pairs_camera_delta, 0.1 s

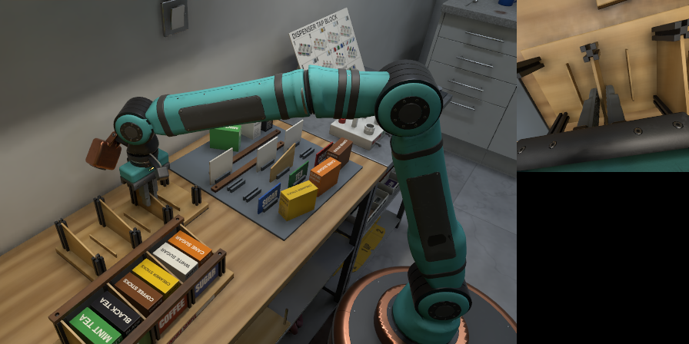R -269 66 1048, -5 78 62, -60 47 -65, 12. Camera 780, 5 -79 -62

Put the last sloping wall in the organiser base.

position x=+8 y=-37 z=-25 rotation rx=+0.0 ry=+0.4 rz=+0.2
